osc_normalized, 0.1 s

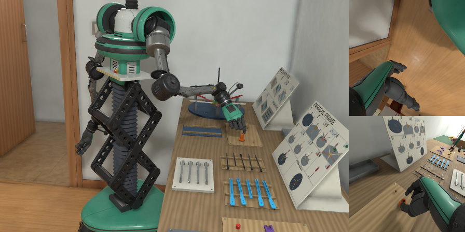R 326 -511 827, 39 -14 -91, -35 -94 -1, 12, tips 15 28 124, 15 67 126, 7 43 74, -10 40 66, -22 39 59. L -163 356 489, -84 -16 -51, -37 -53 76, 96, tips 15 12 123, 21 -106 124, 4 -106 125, -13 -107 122, -28 -104 102. Base. Camera -861 -1580 1426, 56 76 -33, 81 -58 4

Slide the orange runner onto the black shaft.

[0.004, 0.001, -0.036, -0.008, -0.015, 0.000, 0.74, 0.000, 0.000, 0.000, 0.000, 0.000, 0.000, 0.000, 0.000, 0.000, 0.000, 0.000, 0.000, 0.000, 0.000, 0.000, 0.000, 0.000, 0.000, 0.000, 0.000, 0.000, -1.00, 0.000, 0.000, 0.000, 0.000, 0.000, 0.000, 0.000, 0.000, 0.000, 0.000, 0.000, 0.000, 0.000, 0.000, 0.000, 0.000, 0.000, 0.000]
